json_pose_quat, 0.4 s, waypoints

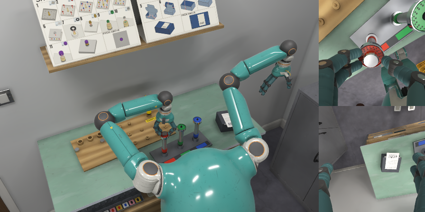R 341 -490 405, 0 0 -100, 0 100 0, 126, tips 0 -75 146, 12 74 147, -12 74 147. L 398 64 194, 2 0 -100, -45 -89 -1, 31, tips 0 24 145, 12 -24 147, -12 -23 147. Base. Camera -671 374 1376, 72 -19 -67, -26 -96 -1
{"right": {"position": [0.341, -0.490, 0.405], "rotation": [0.001, 0.000, 1.000, -0.001], "gripper": 0.126, "thumb": [0.000, -0.075, 0.146], "index": [0.012, 0.074, 0.147], "middle": [-0.012, 0.074, 0.147]}, "left": {"position": [0.398, 0.064, 0.194], "rotation": [0.002, -0.973, 0.231, -0.010], "gripper": 0.031, "thumb": [0.000, 0.024, 0.145], "index": [0.012, -0.024, 0.147], "middle": [-0.012, -0.023, 0.147]}, "base": [0.000, 0.000, 0.000]}

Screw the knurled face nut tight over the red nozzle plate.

{"left": {"position": [0.400, 0.065, 0.194], "rotation": [-0.006, -0.982, -0.189, -0.011], "thumb": [0.000, 0.025, 0.145], "middle": [-0.012, -0.024, 0.147]}}
